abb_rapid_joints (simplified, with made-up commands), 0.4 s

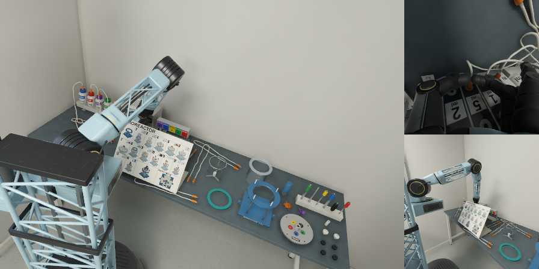R joints 30 65 33 101 141 -7 120, 788 39 846, 30 34 -89, 10 92 39, 0, tips 0 -13 158, 30 110 168, 0 9 159, -30 115 165. Torso joints 648. Base. Camera -588 -433 2015, 78 1 -62, 15 -97 17
MoveAbsJ [29.8,65.2,32.6,101.4,140.7,-7.4,119.9], v10, fine, tool0;
g_MoveTo 0.0;
Set_thumb [0.0,-13.1,158.1];
Set_index [30.3,110.1,168.4];
Set_middle [0.0,8.8,159.4];
Set_ring [-30.3,115.4,164.8];
Set_torso [648.2];
Set_base [0.0,0.0,0.0];

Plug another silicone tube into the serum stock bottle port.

MoveAbsJ [29.6,64.8,32.3,101.9,140.7,-6.8,120.0], v10, fine, tool0;
g_MoveTo 15.0;
Set_thumb [0.0,-19.5,157.5];
Set_index [30.3,124.2,157.2];
Set_middle [0.0,18.2,160.2];
Set_ring [-30.3,124.4,156.8];
